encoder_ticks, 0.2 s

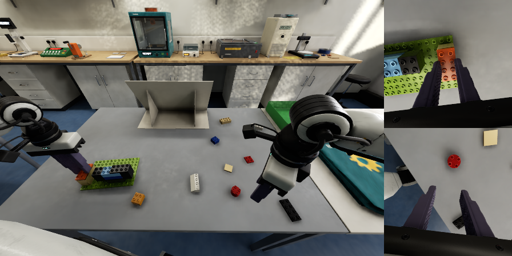R joints 89 38 -82 121 -88 96 16, 361 -121 116, 1 0 -100, 93 -37 1, 45. L joints 118 107 -116 120 -96 95 36, 285 487 67, 0 0 -100, -37 93 -1, 25. Torso joints 300. Base. Head 16 41. Camera 151 23 497, 72 21 -66, 27 -96 0
3056,2476,1110,3429,1049,3143,2226,45,3394,3264,728,3411,955,3127,2459,25,300,0,0,2048,2229,2517

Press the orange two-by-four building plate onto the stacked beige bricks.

3057,2473,1109,3425,1049,3144,2226,45,3382,3263,712,3405,945,3099,2456,0,299,0,0,2048,2228,2517
